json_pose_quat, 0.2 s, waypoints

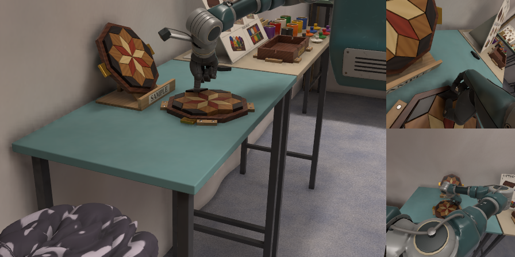R 505 -207 19, -1 9 -100, 36 -93 -9, 12, tips 17 28 107, 18 65 108, 7 44 63, -10 43 56, -22 41 51. Base. Camera -24 1041 479, 37 -85 -39, -92 -40 1
{"arm": {"position": [0.505, -0.207, 0.019], "rotation": [0.044, -0.982, -0.184, -0.002], "gripper": 0.012, "thumb": [0.017, 0.028, 0.107], "index": [0.018, 0.065, 0.108], "middle": [0.007, 0.044, 0.063], "ring": [-0.010, 0.043, 0.056], "little": [-0.022, 0.041, 0.051]}, "base": [0.000, 0.000, 0.000]}

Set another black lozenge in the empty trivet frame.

{"arm": {"position": [0.505, -0.207, 0.017], "rotation": [0.081, -0.980, -0.184, 0.001], "gripper": 0.000, "thumb": [0.016, 0.032, 0.104], "index": [0.019, 0.058, 0.105], "little": [-0.021, 0.041, 0.052]}}
